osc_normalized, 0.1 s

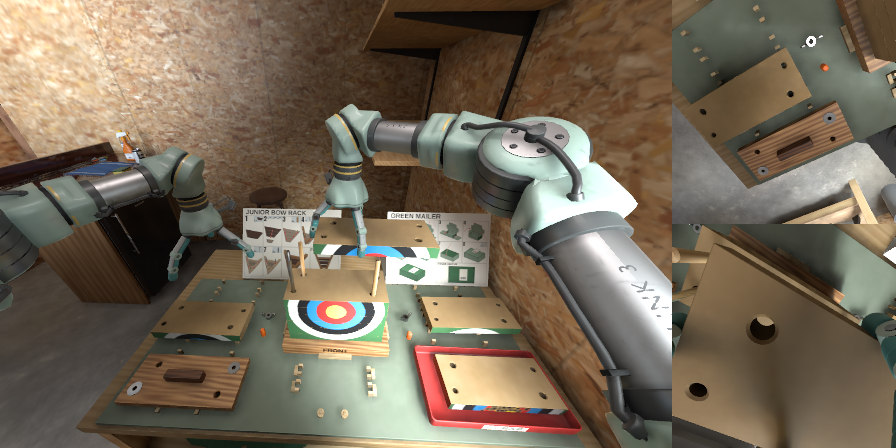R 575 -1 400, -1 0 -100, -1 -100 0, 135, tips 0 -80 145, 65 34 148, -65 35 148. L 569 351 323, 1 0 -100, 0 -100 0, 142, tips 0 101 134, 88 -50 134, -86 -50 134. Base. Camera 118 6 714, 85 3 -53, 4 -100 0

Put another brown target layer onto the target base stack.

[0.001, 0.116, 0.000, 0.000, 0.000, 0.000, -0.69, 0.000, 0.000, 0.000, 0.000, 0.000, 0.000, 0.000, 0.000, 0.000, -0.005, 0.032, -0.146, 0.000, 0.000, 0.000, -1.00, 0.000, 0.000, 0.000, 0.000, 0.000, 0.000, 0.000, 0.000, 0.000, 0.000, 0.000, 0.000]
